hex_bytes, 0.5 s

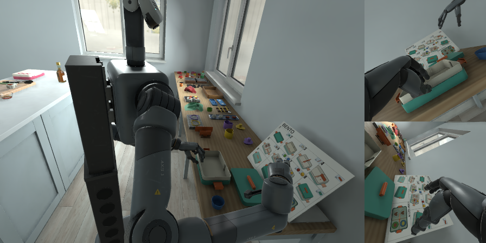R 407 469 478, 60 75 29, 18 -48 86, 96, tips 17 -13 122, 29 106 123, 6 107 125, -18 107 121. L 142 613 737, 58 80 -17, -81 58 -2, 14, tips 17 -32 124, 25 -62 125, 6 -62 124, -13 -40 66. Base. Camera 669, 4 46 89, 100 -8 0

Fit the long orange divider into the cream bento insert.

80080080080080080000080080080080080080080080080080080080077E6DE6847F87EC8D39527FF8A080480C7528008007587FD80380380F800800800
